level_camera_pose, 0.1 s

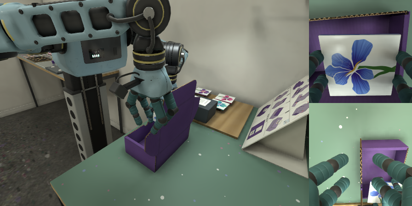R -1 203 307, 5 99 10, -77 -3 63, 30, tips 19 -23 131, 19 23 131, -19 23 131, -19 -23 131. L 46 299 482, 0 100 2, 70 -1 72, 89, tips 19 52 131, 19 -54 131, -19 -53 132, -19 53 132. Base. Camera 416, 1 45 89, 100 -3 0
R500551327505599510423497563030t500500500i500500500m500500500r500500500 L512575371500600502570499572089t500500500i500500500m500500500r500500500 B500500500

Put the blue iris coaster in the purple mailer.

R500551327504599510423497563030t500499500 L508579364500600500564500577074t500487501i500520502m500520501r500482502
